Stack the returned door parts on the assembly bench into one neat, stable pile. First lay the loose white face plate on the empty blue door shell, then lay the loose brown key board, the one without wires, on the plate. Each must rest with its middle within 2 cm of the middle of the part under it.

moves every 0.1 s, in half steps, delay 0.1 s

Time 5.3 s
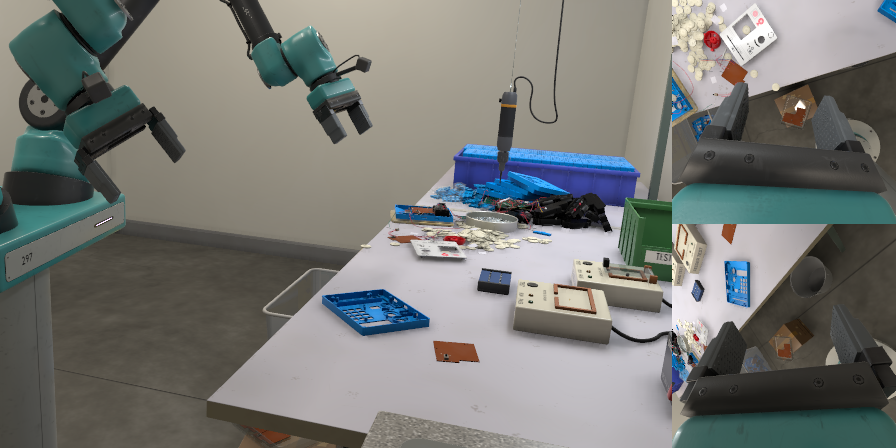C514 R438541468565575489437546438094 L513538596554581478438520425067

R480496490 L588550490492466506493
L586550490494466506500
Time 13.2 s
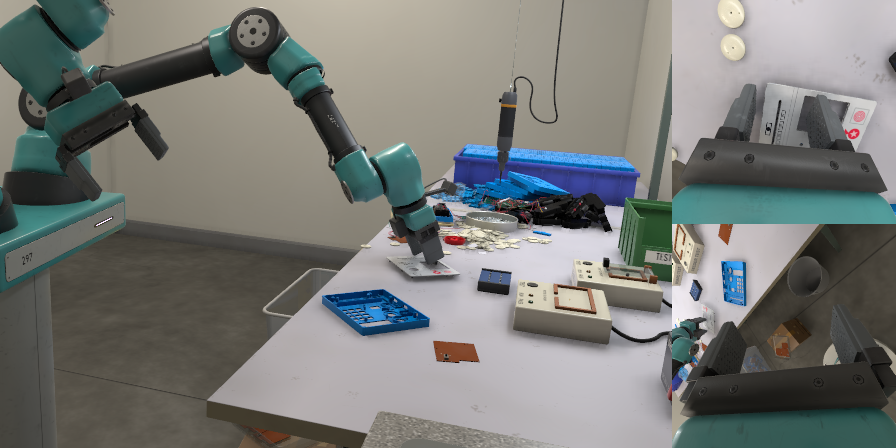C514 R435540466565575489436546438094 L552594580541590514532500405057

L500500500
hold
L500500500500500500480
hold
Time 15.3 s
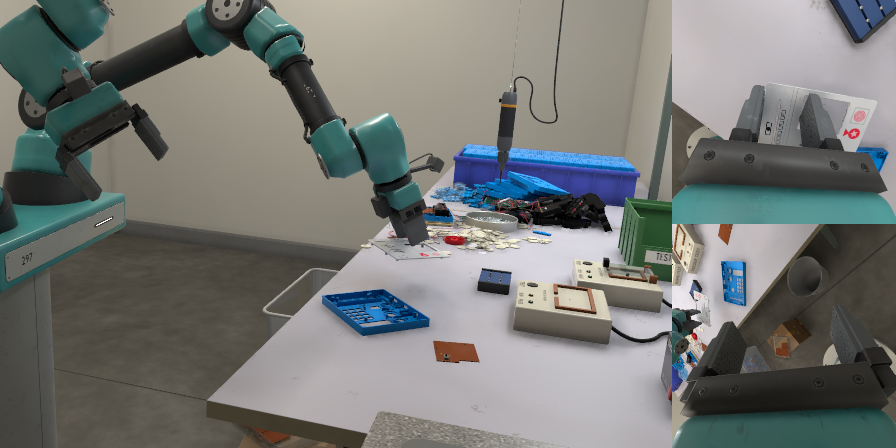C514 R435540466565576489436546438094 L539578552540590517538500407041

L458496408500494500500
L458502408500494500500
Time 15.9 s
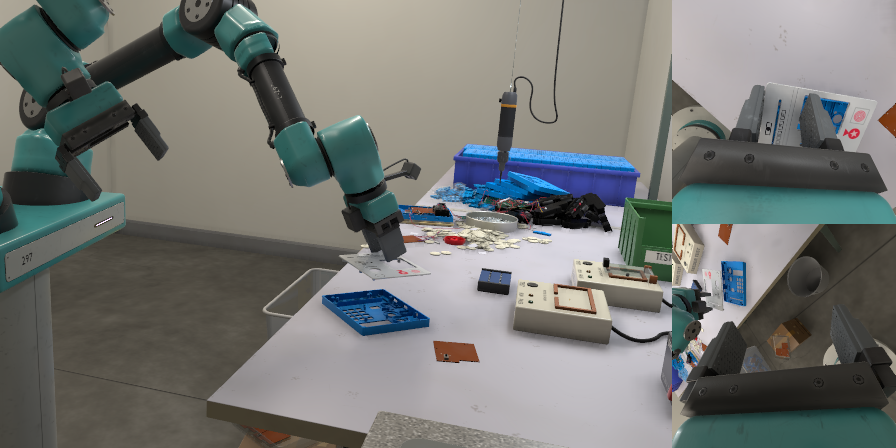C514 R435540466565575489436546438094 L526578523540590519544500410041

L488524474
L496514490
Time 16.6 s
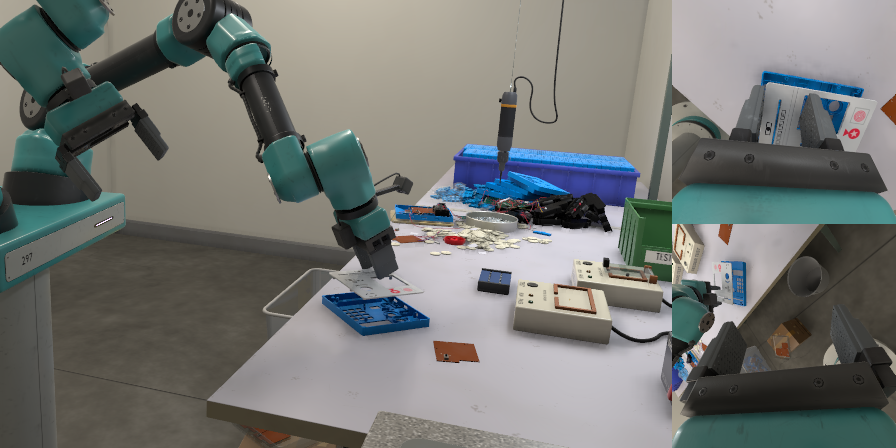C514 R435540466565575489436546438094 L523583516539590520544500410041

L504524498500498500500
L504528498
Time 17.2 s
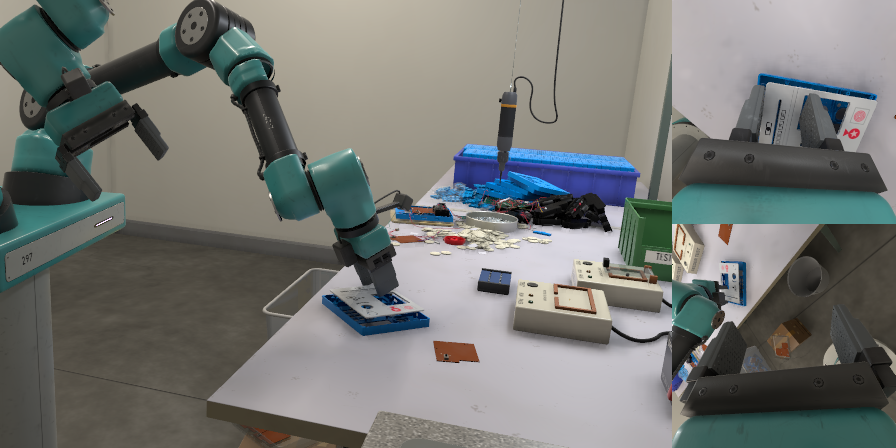C514 R435540466565575489436546438094 L524590515539590520545500411041

L500508500
hold
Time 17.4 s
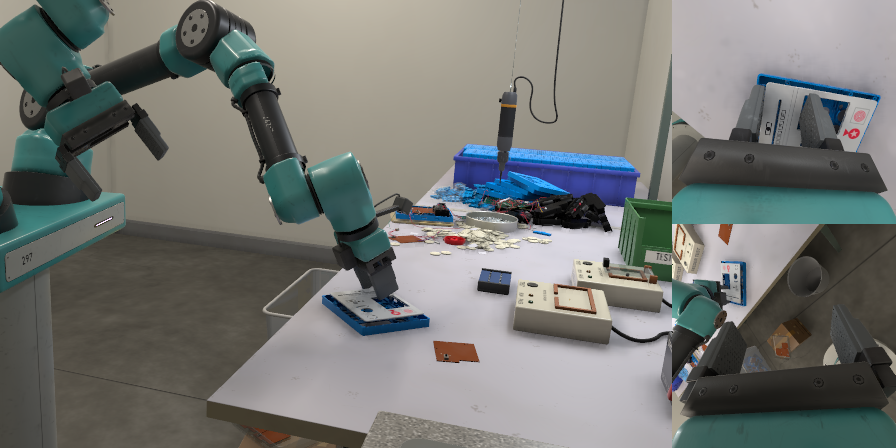C514 R435540466565575489436546438094 L524591515539590520545500411041

hold
hold
L498500500500500500510
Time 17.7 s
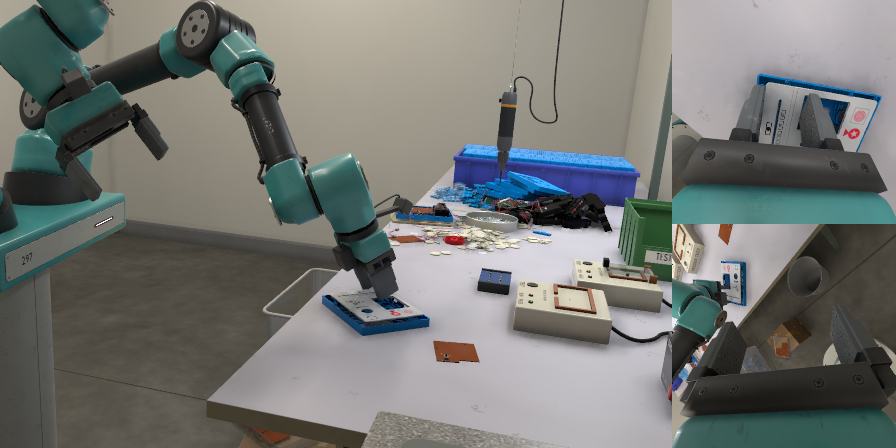C514 R435540466565575489436546438094 L524591515539590520545500411041

L500500500500500500507
L500500500
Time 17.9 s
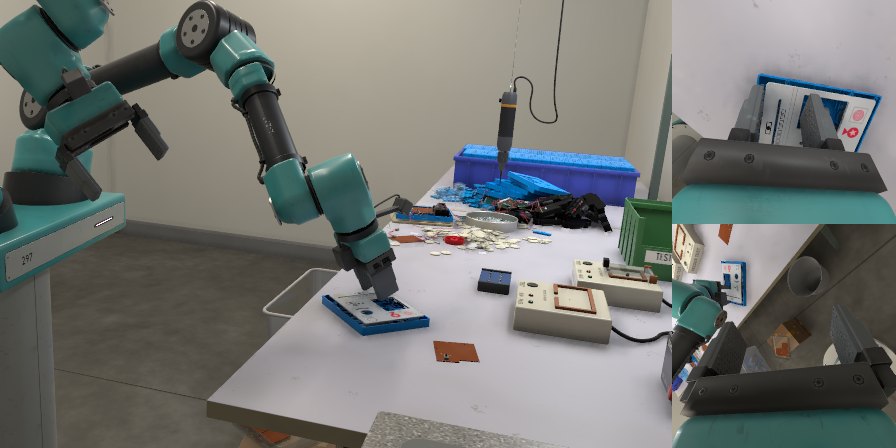C514 R435540466565575489436546438094 L523591515539590520545500411047

hold
hold
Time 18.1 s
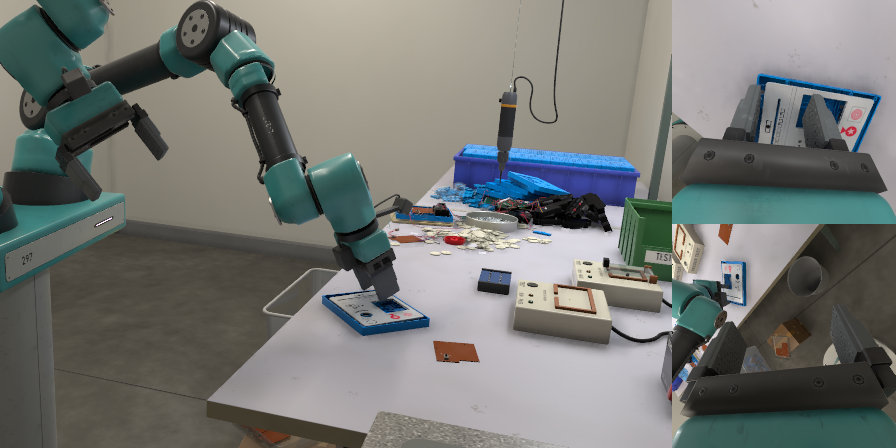C514 R435540466565575489436546438094 L523591515539590520545500411048

hold
R524506500498496502500 L500488502
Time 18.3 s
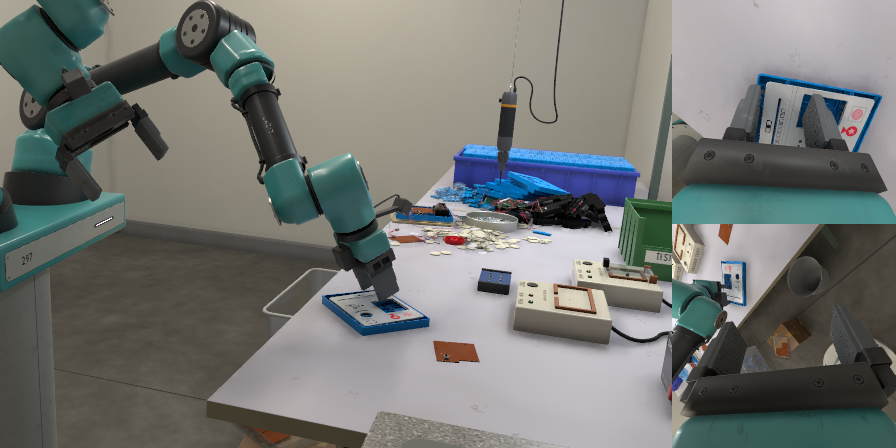C514 R435540466565575489436546438094 L523591515539590520545500411048

R552512500496492502500 L498474508
R576520502494490504500 L494456524
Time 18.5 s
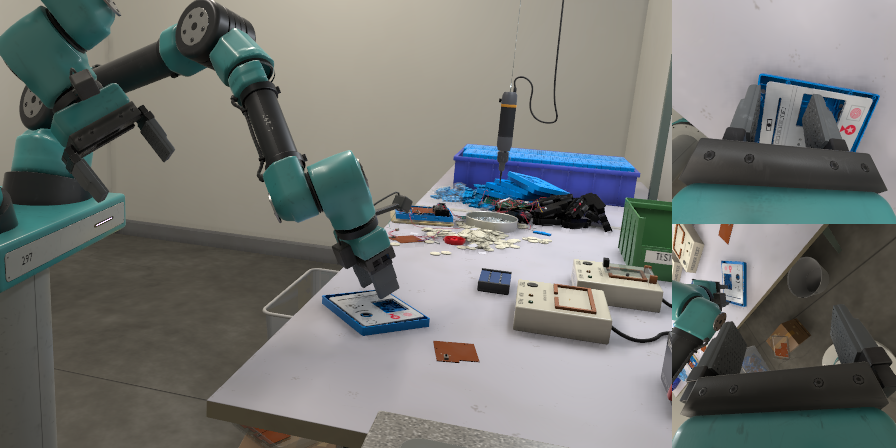C514 R439541466564576490437545436094 L523590516539590520545500411048

R590522502492486506500 L490444542
R588522502492486506500 L486442562
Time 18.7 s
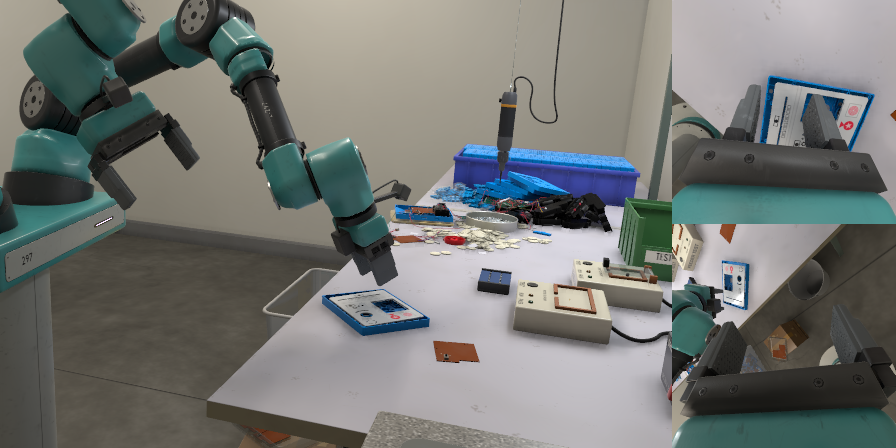C514 R448544467563577491439542432094 L522584519539590520545500411048

R582520502492486504496 L484444576
R574518500494486504500 L482450584
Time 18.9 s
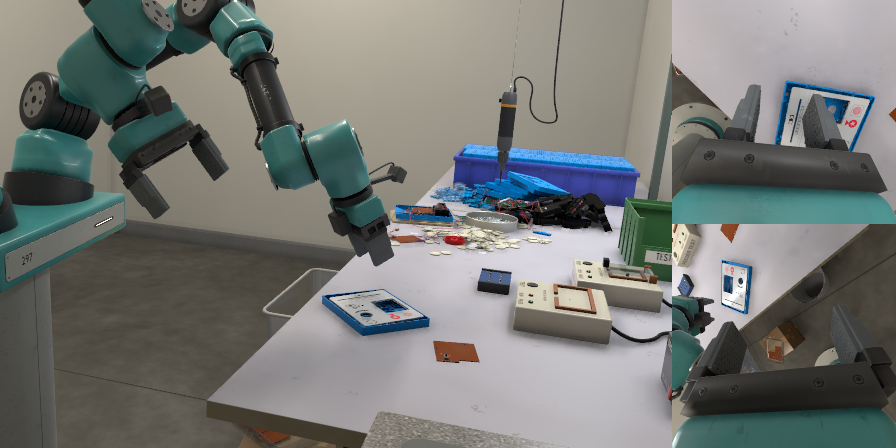C514 R457546467562578492442538428094 L521578527540590520545500411048

R570516498494486504500 L478456586500500502500
R570516500494486504500 L478460588
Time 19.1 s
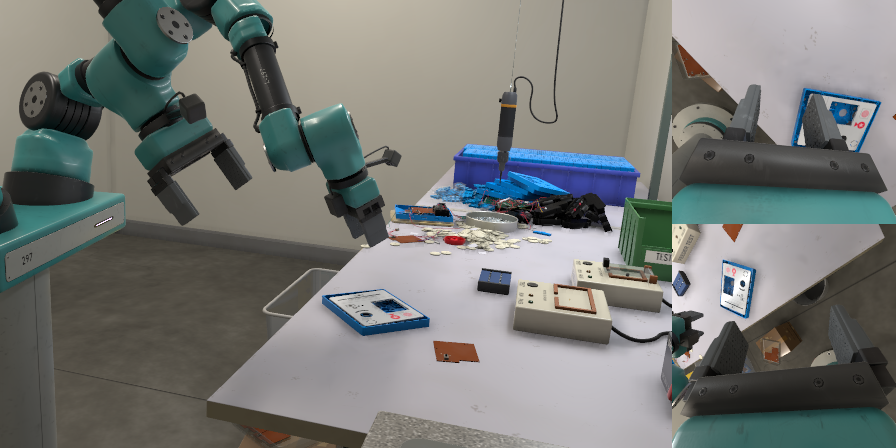C514 R465548467561579493445535424090 L518573536540590520545500411048

R572518502492486504497 L480464590
R578522500492484506500 L478466590
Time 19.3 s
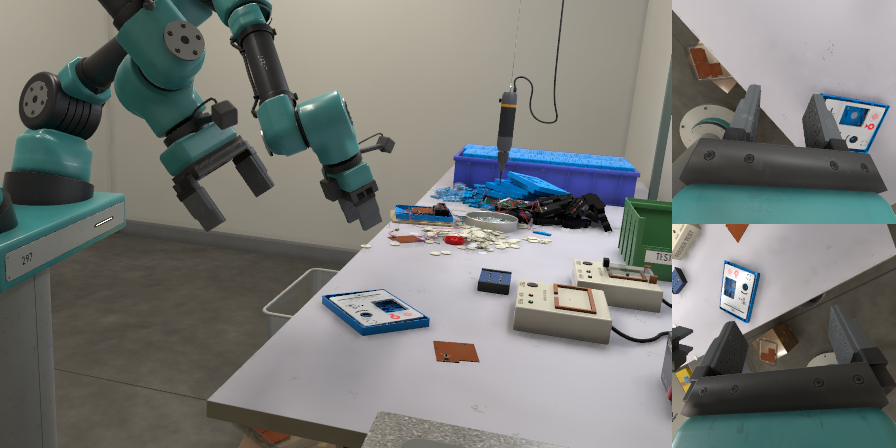C514 R473550467560580494449532420087 L516568545539590520545500411048

R584524500492482506500 L478468590
R592528499490482506500 L477470592
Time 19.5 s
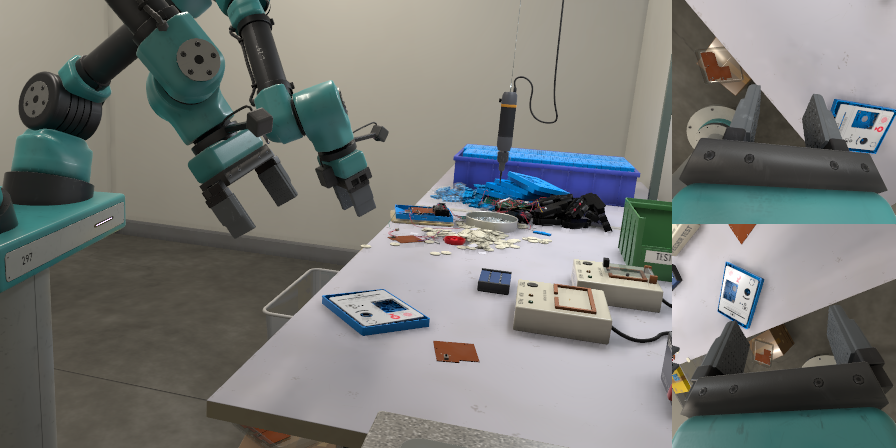C514 R482553467558581495453528416087 L513565555539590520545500411048

R598530502488480506497 L478470594
R600530503488480506500 L478472592
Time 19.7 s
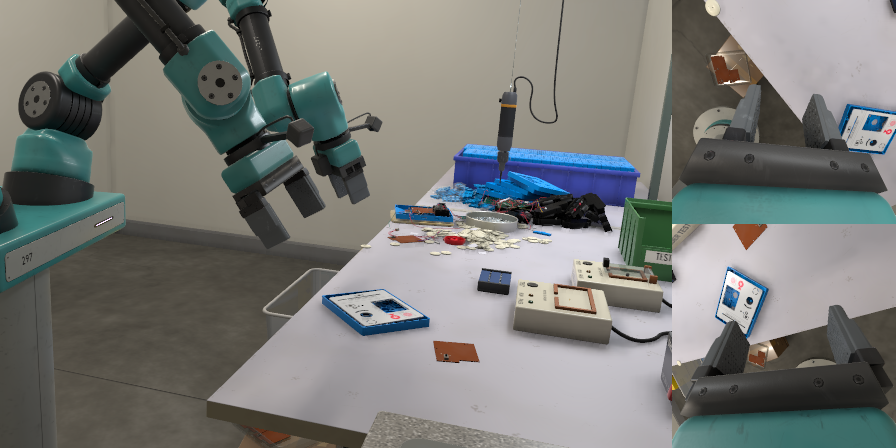C514 R492556468556583496459524412084 L511561566539590520545500411048

R602532501488480506500 L477474592
R600534503488480508500 L480478582
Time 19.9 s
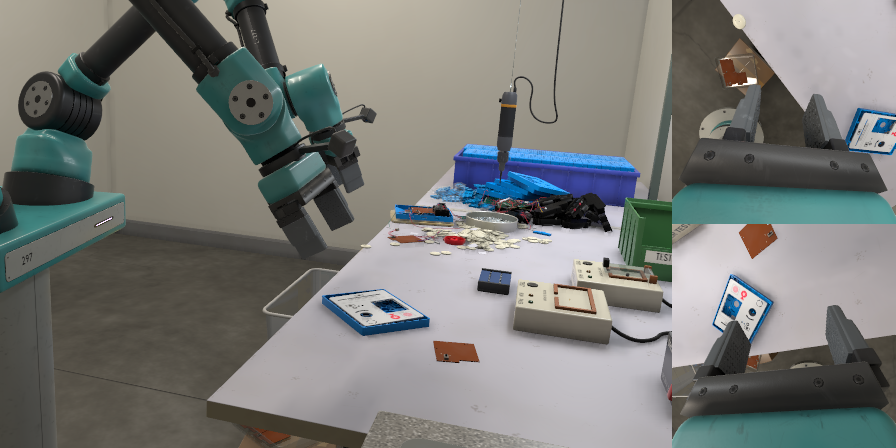C514 R504559468554584496465519408084 L509558576539590520545500411048

R598536503490480508500 L484482568
R598538501490480506500 L490488548
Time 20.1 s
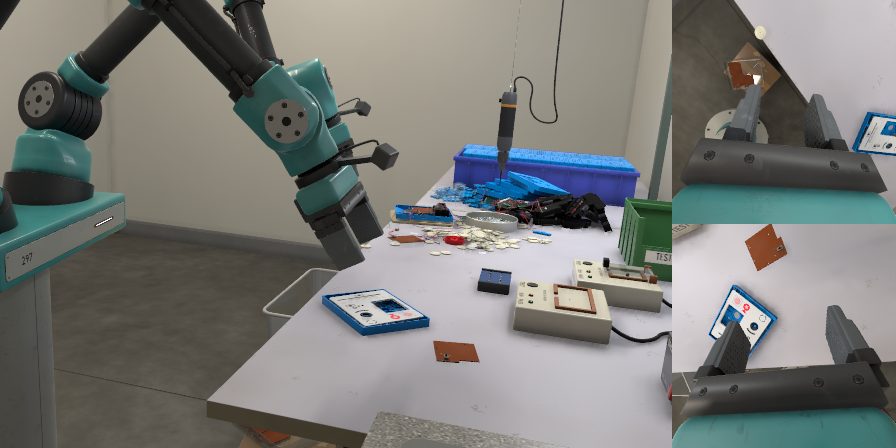C514 R515563468552586497472513405084 L506556585539590520545500411048

R598542501490480506500 L492494532
R596546503490482506500 L496496516
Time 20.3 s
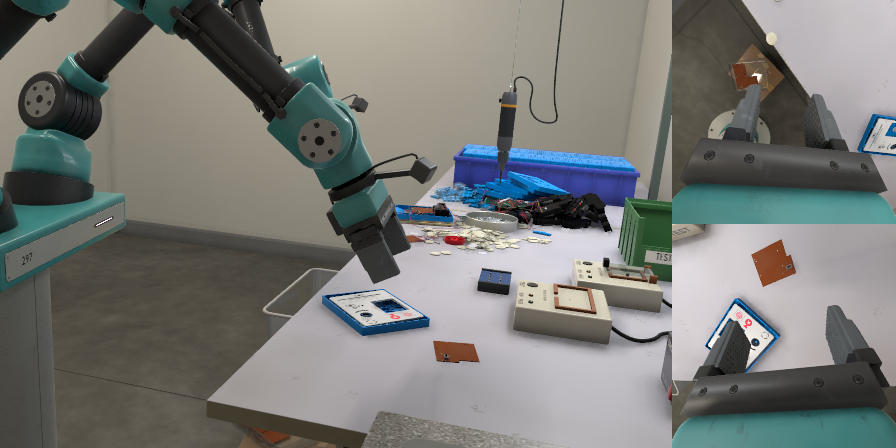C514 R525567468550587498479509403084 L505555589539590520545500411048

R590546500490484506500
R576548500490486504500
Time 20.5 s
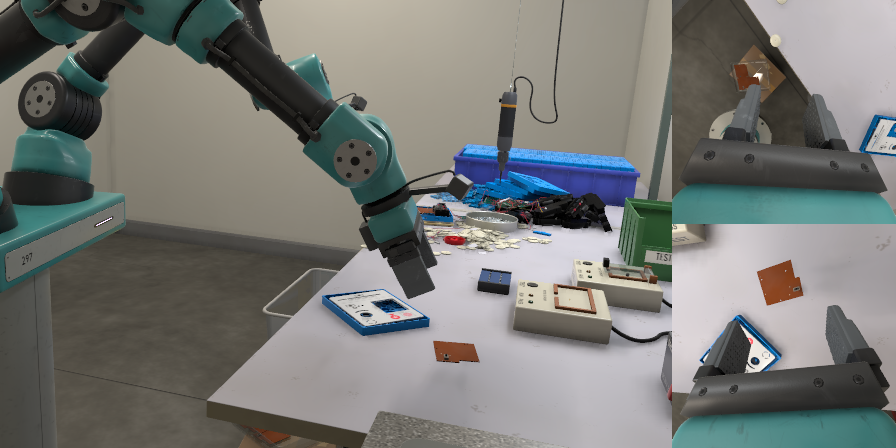C514 R536572469548588498486506401084 L505554591539590520545500411048

R560548500492488504500
R538540500494492502500
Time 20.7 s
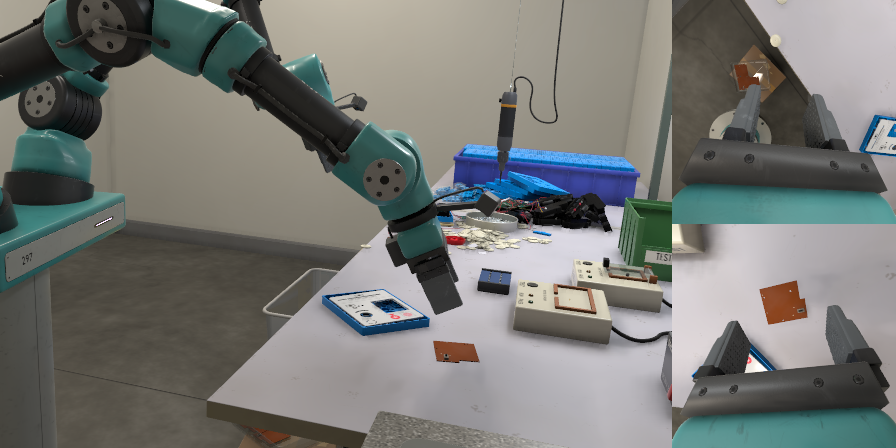C514 R544578469546589498491502400084 L505554591539590520545500411048

R518532500496496500500
R506516498
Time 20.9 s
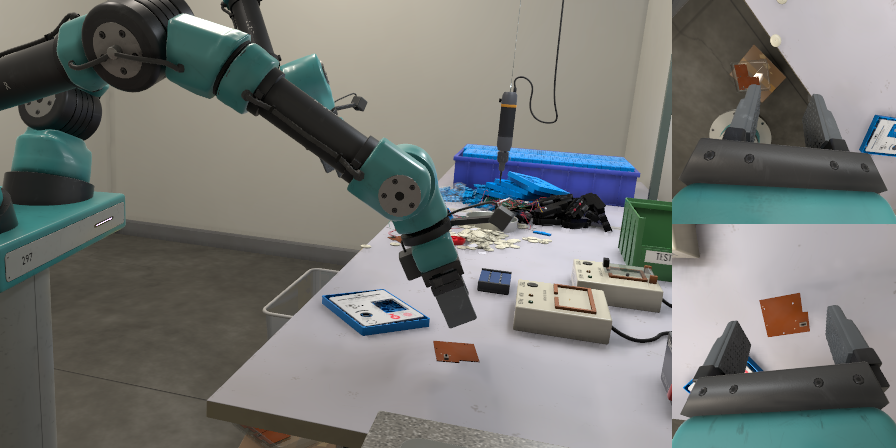C514 R547582469545589497494500400084 L505554591539590520545500411048

R502506498500500500500
hold
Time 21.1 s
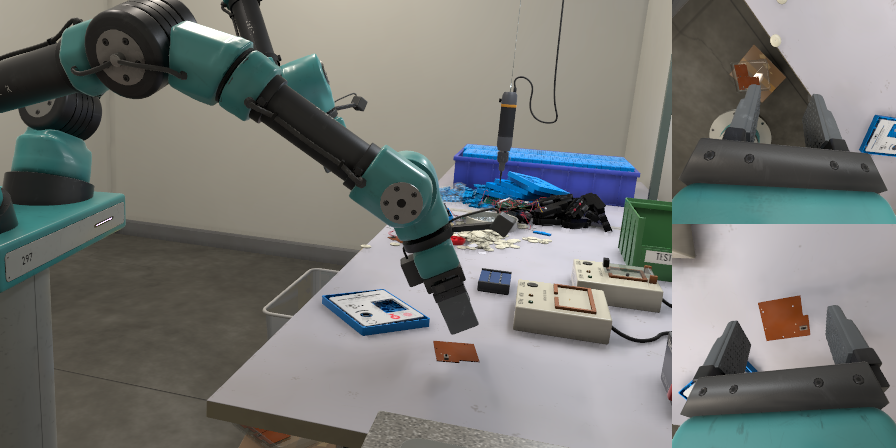C514 R548583469545589497494500400084 L505554591539590520545500411048

hold
R504518504
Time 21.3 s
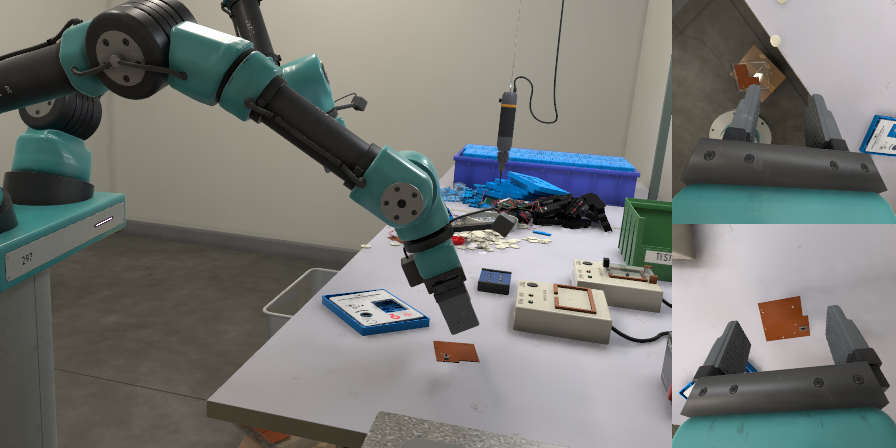C514 R548583469545589497494500400084 L505554591539590520545500411048

R508536506500498500500
R508546506
